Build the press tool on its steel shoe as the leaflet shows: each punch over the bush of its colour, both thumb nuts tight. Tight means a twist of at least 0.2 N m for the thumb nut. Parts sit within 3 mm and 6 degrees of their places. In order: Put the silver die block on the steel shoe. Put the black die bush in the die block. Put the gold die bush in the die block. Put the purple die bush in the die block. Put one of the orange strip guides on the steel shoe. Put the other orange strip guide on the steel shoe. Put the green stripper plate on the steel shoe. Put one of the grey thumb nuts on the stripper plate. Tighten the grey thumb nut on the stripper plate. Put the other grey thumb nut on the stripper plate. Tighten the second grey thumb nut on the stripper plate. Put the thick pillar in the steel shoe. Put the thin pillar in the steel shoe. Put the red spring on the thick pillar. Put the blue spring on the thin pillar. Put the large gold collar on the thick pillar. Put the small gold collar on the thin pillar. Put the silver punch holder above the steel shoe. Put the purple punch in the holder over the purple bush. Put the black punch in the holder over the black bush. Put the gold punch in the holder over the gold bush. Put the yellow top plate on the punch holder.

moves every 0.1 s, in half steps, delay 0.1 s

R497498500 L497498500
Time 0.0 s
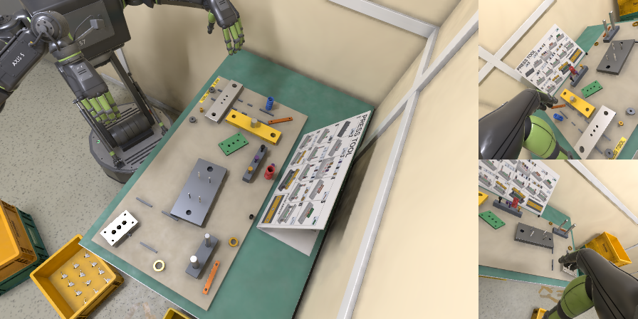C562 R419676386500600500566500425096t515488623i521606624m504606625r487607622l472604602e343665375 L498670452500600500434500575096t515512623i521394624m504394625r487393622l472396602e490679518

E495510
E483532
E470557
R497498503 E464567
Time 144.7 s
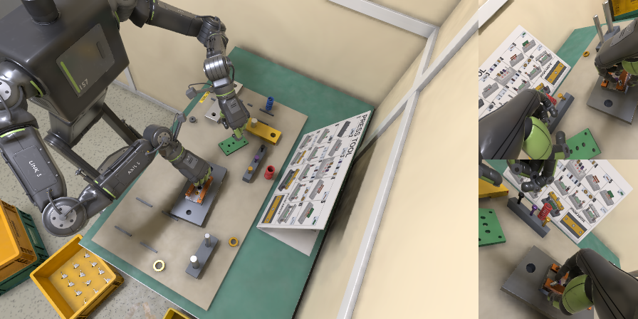C562 R485726355500600500594500465011t515528625i515565625m507543574r490540566l478539560e411681304 L510709387500600500440500580014t517474607i517432608m507457574r490460566l479461560e487684479

hold
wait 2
Rt500507500i500496501
hold
Rt500506500i501494500
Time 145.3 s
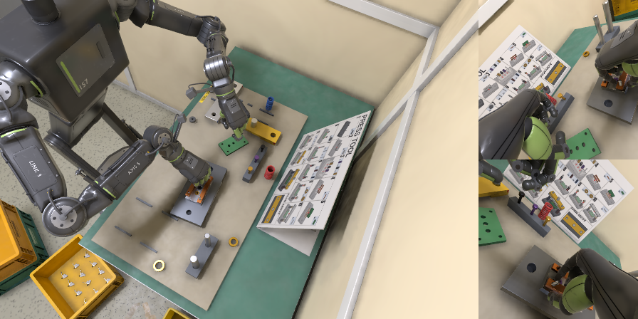C562 R485727355500600500594500465009t515530625i515564626m507543574r490540566l478539560e411681304 L510709387500600500440500580014t517474607i517432608m507457574r490460566l479461560e487684479

R496502500t500501499i501491499
Ri501492499
Rt500502499i500496499
Rt501508498i501495498r500500499l500500499
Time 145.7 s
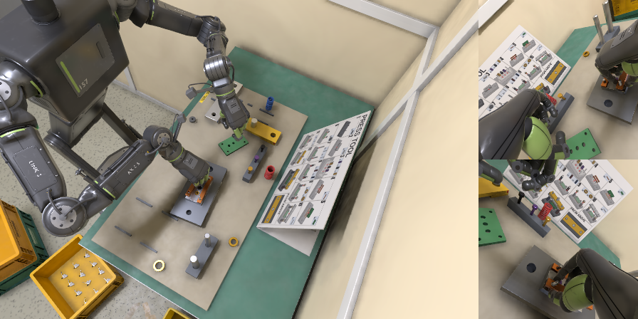C562 R485727355500600500594500465004t515532625i516559626m507543574r490540566l478539560e411681304 L510709387500600500440500580014t517474607i517432608m507457574r490460566l479461560e487684479

Rt501513497i501491497m500500497r500500497l501500498
Rt501515496i502488496l501500497
Rt501513496m500500497r500500497
Rm500500497r500500497l501500497
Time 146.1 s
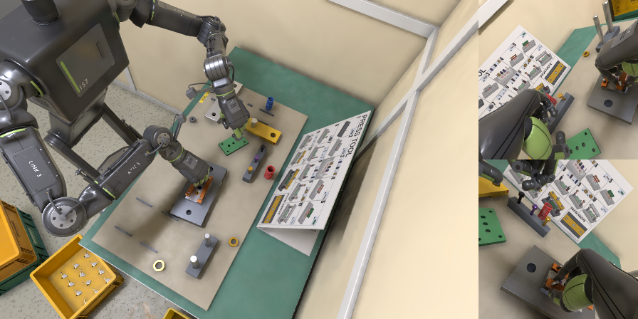C562 R484727355500600500594500465002t515534624i516558626m507543572r490540564l479539558e411681304 L509709387500600500440500580014t517474607i517432608m507457574r490460566l479461560e487684479

Rm500500497r500500497
Rm500500497r500500497l500500498
Rm500500497r500500497l500500498
hold
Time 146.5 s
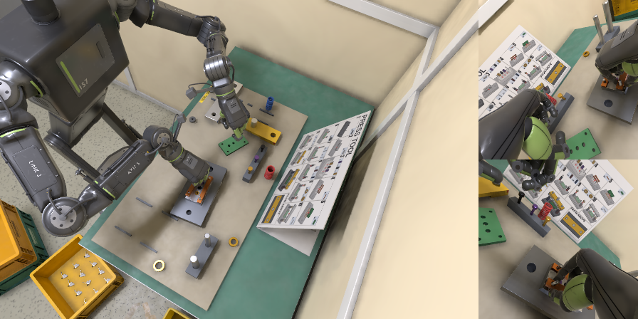C562 R484727355500600500594500465002t515534624i516558626m507544568r490540560l479539555e411681304 L510709387500600500440500580014t517474607i517432608m507457574r490460566l479461560e487684479

Rm500500497r500501498l500501498
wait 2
Rm500501498r499501499l500501499
R500500500
R500498500
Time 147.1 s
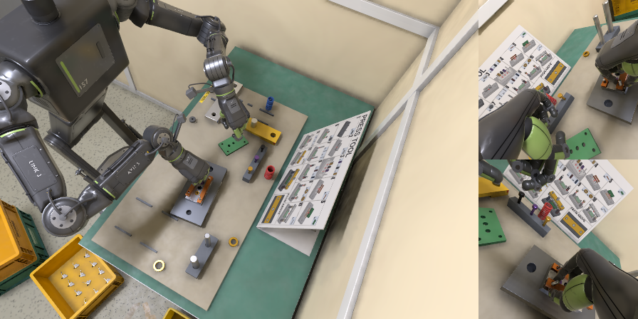C562 R485727355500600500594500465002t515534624i516558626m507545564r490541557l479541552e411681304 L510709387500600500440500580014t517474607i517432608m507457574r490460566l479461560e487684479

R498496501r500501499l500501499
hold
R499494498
R497492499
R497490499
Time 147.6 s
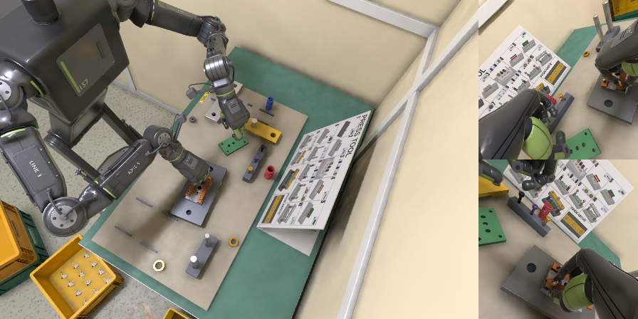C562 R485726355500600500594500465002t515534624i516558626m507545563r490542556l478542551e411681304 L510709387500600500440500580014t517474607i517432608m507457574r490460566l479461560e488684479

hold
R499494498
R499494498
hold
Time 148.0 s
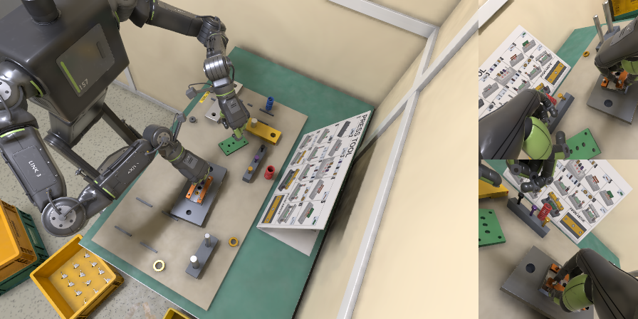C562 R485725355500600500594500465002t515534624i516558626m507545563r490542556l478542551e411680304 L510709387500600500440500580014t517474607i517432608m507457574r490460566l479461560e488684479

hold
R498496501
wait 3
R497500499
R497502499
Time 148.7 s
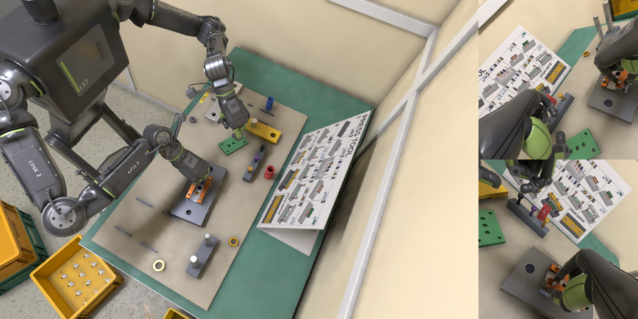C562 R485725355500600500594500465003t515534624i516558626m507545563r490542556l478542551e412680304 L510709387500600500440500580014t517474607i517432608m507457574r490460566l479461560e487684479

R497504499
R497504499e501496497
R497504499
R497502499
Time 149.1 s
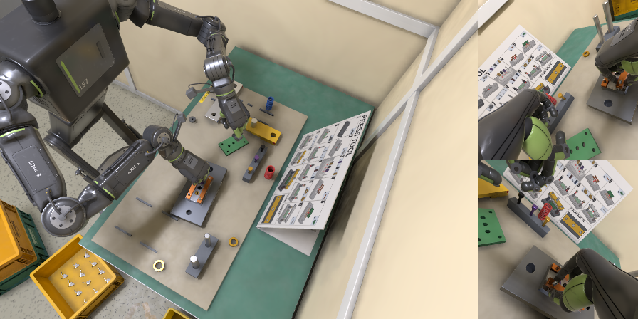C562 R485726355500600500594500465002t515534624i516558626m507545563r490542556l478542551e411680304 L510709387500600500440500580014t517474607i517432608m507457574r490460566l479461560e487685479

hold
R498500501
hold
hold
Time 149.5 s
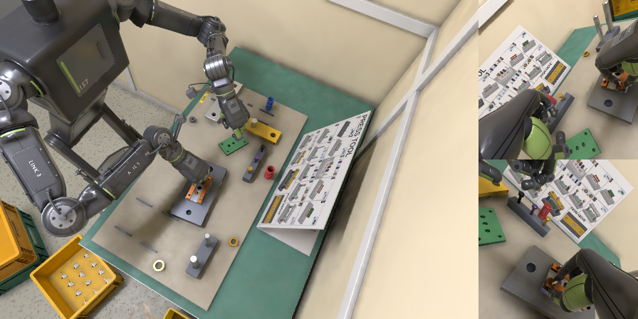C562 R485727355500600500594500465002t515534624i516558626m507545563r490542556l478542551e411680304 L510709387500600500440500580014t517474607i517432608m507457574r490460566l479461560e488685479

Rt500506498i501494498
Rt500499500i500499500
Rt500498500i500502500
Rt500497500i499505500
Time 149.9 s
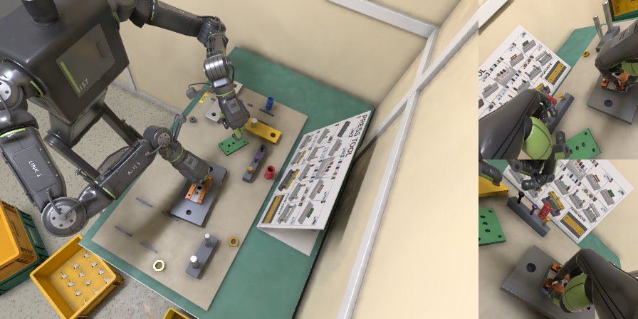C562 R485727355500600500594500465005t515532625i516558626m507545563r490542556l478542551e412680304 L510709387500600500440500580014t517474607i517432608m507457574r490460566l479461560e488685479

Rt500495500i499509500m500500502r500499502l500499501
Ri499509500m500500504r500497503l501497503
Rt500499500i499507500m500499504r500499506l501498505
Rm500498505r500500504
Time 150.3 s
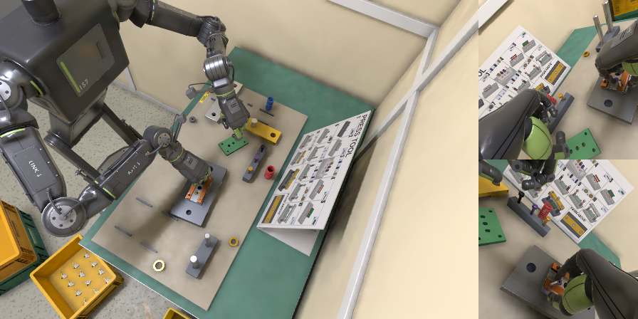C562 R485727355500600500594500465013t515527625i515566625m507545566r490540559l478539553e412680304 L510709387500600500440500580014t517474607i517432608m507457574r490460566l479461560e488685479

Rm499500504r500500503l500500502
Rm499500502r500500502l500500503
Ri500501500m500500502r500500502
Rm500500502r500500502l500500503
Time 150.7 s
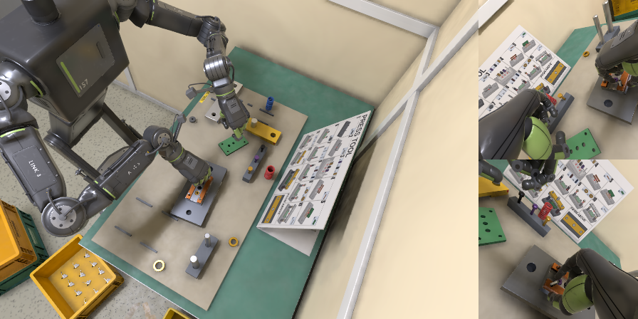C562 R484727355500600500594500465012t515528625i515567625m506544570r490540563l479539557e412680304 L509709387500600500440500580014t517474607i517432608m507457574r490460566l479461560e488685479

Rm500500502r500500502
Ri500499500m500500502r500500502
Rm500500502
R498490501m500500502
R498474501
R498456501i500499500
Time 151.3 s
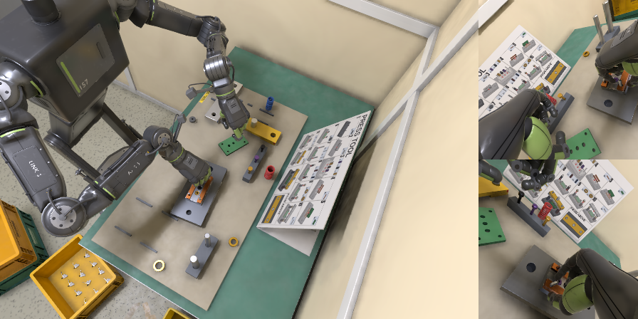C562 R485726355500600500594500465012t515528625i515567625m506543573r490540566l478539559e412680304 L510709387500600500440500580014t517474607i517432608m507457574r490460566l479461560e488685479

R498442501
R493436495
R487438482i500499500
R481444465e477464471
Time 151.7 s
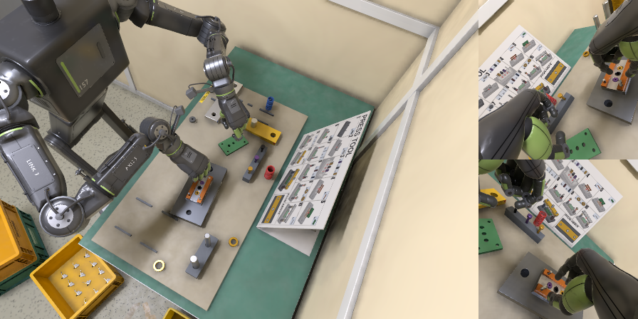C562 R484715354500600500594500465011t515528625i515566625m506543574r490540566l478539559e413676303 L510709387500600500440500580014t517474607i517432608m507457574r490460566l479461560e488685479

R474450448e462464463
R471460441e450472462
R467474443
R468480444
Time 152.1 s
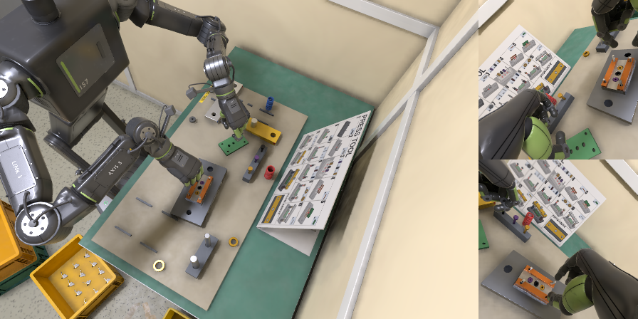C562 R479705344500600500594500465011t515528625i515566625m506543574r490540566l478539559e405669296 L510709387500600500440500580014t517474607i517432608m507457574r490460566l479461560e487684479

R471488445
R471490445
R471490445
R468488444
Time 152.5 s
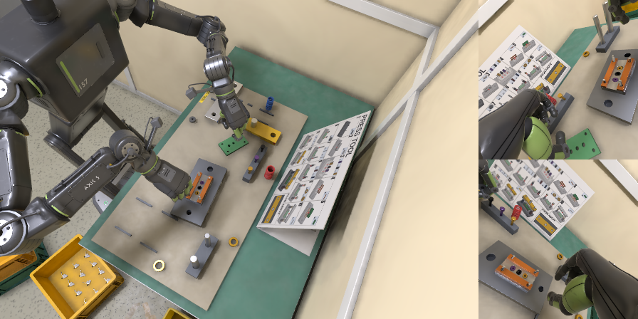C562 R473702332500600500594500465011t515528625i515566625m506543574r490540566l478539559e392666290 L510709387500600500440500580014t517474607i517432608m507457574r490460566l479461560e487684479

R467490443
R466492441
R466494441
R465494439500502500500
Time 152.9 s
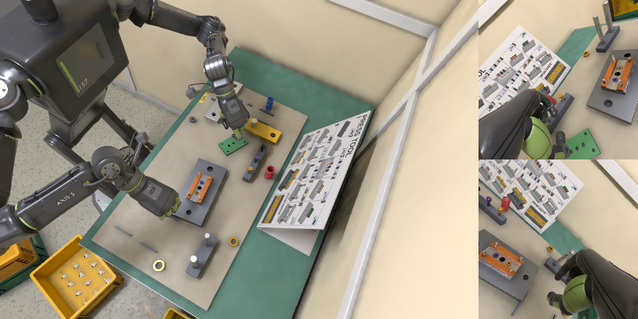C562 R466700319500600500594500465011t515528625i515566625m506543574r490540566l478539559e378662286 L509709387500600500440500580014t517474607i517432608m507457574r490460566l479461560e487684479

R466496436
R466498436
R465498435
R468498440
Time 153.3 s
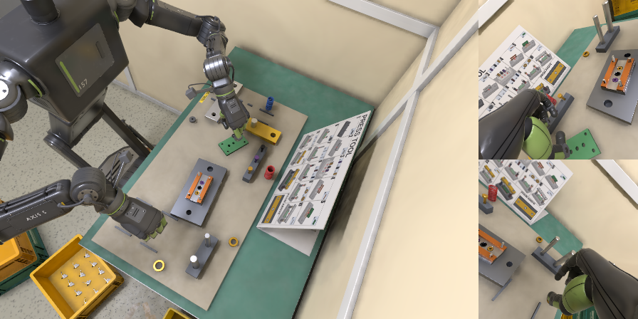C562 R459699304500600500593500464011t515528625i515566625m506543574r490540566l478539559e364658285 L509709387500600500440500580014t517474607i517432608m507457574r490460566l479461560e487684479

R473498455
R483496475
R493496490
hold
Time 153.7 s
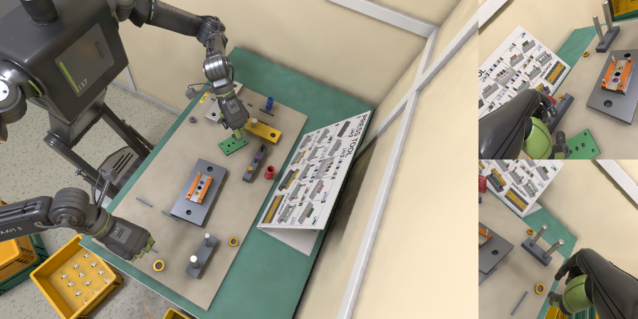C562 R453699294500600500593500464011t515528625i515566625m506543574r490540566l478539559e355655286 L509709387500600500440500580014t517474607i517432608m507457574r490460566l479461560e487684479

hold
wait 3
R498496505
hold
R500498504
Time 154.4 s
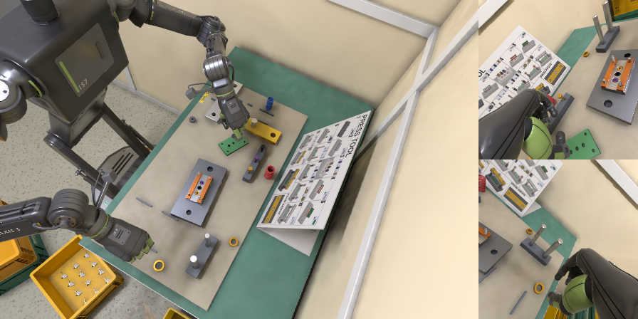C562 R453699294500600500593500464011t515528625i515566625m506543574r490540566l478539559e355655286 L509709387500600500440500580014t517474607i517432608m507457574r490460566l479461560e487684479

hold
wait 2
Lt501502504i500497506m499500505
Lt501512514i500485515m499495523
Lt502525517i502471516m498472544
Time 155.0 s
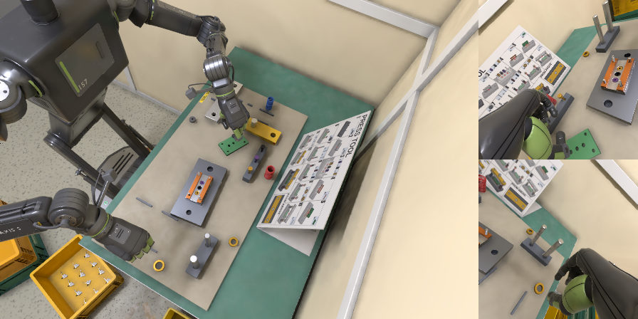C562 R453699294500600500593500464011t515528625i515566625m506543574r490540566l478539559e355655286 L509709387500600500440500580015t517474608i517431610m506457575r490460566l479461560e487684479

Lt498531511i503471508m499448542
Lt499525502i506481500m501446524
Lt497513498i505491498m503467505
Lt498506499m502485500
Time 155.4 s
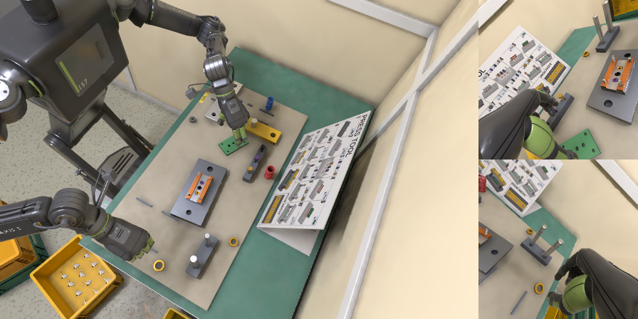C562 R453699294500600500593500464011t515528625i515566625m506543574r490540566l478539559e355655286 L509709387500600500440500580088t517506624i520398625m505409625r490460566l479461560e487684479

hold
Lt500501500m500497500
hold
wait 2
L500506509t500484501i500517501m500512500
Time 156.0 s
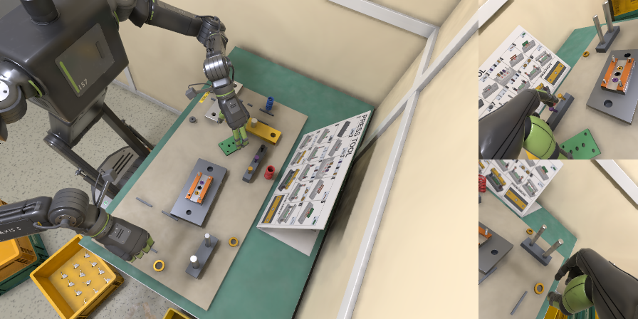C562 R453699294500600500593500464011t515528625i515566625m506543574r490540566l478539559e355655286 L509709387500600500440500580096t515512623i523394624m506394625r490460566l479461560e487684479

L502514517500502500500
L503522525i500508500m500512500
L505528529t500496500i500502500m500505500
L507532528t500498500i500502500m500501500
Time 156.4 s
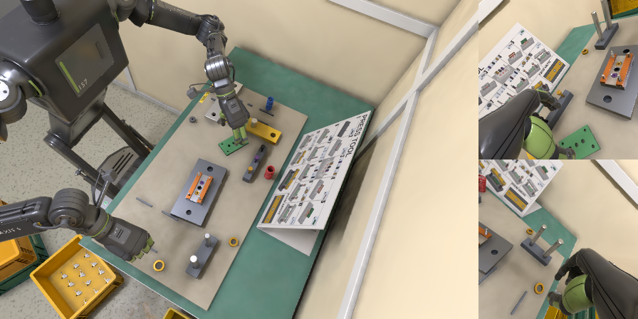C562 R453699294500600500593500464011t515528625i515566625m506543574r490540566l478539559e355655286 L510712390500600500441500580074t515497624i523410625m506406625r490460566l479461560e486685482

L508534525t500499500i500502500m500503500
L505534520
L503534516500502500500
L504536512
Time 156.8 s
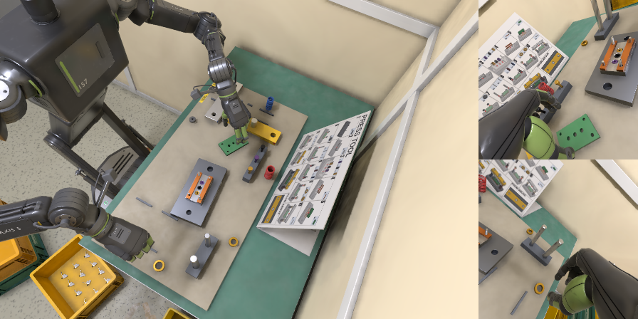C562 R453699294500600500593500464011t515528625i515566625m506543574r490540566l478539559e355655286 L512719395500600500440500580070t515495624i523411625m506410625r490460566l479461560e483687488

L504538509
L504538509
L502538508
L502532504
